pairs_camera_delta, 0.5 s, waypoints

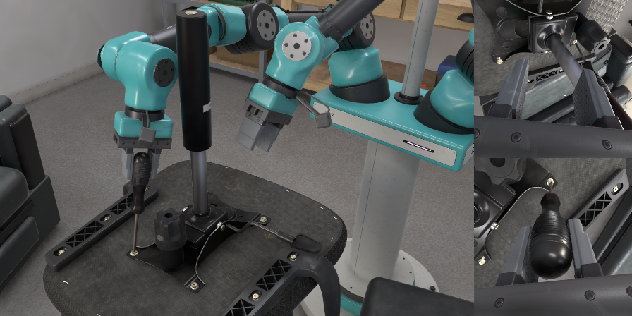R -180 22 884, -15 94 30, -90 -1 -43, 33. L 33 -32 901, -42 88 24, -54 -2 -84, 49. Camera 1450, 0 -85 -53

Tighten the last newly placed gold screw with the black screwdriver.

R: position x=-1 y=+3 z=+3 rotation rx=-4.7 ry=+32.4 rz=+11.1 grip=-33 | L: position x=+0 y=+0 z=+0
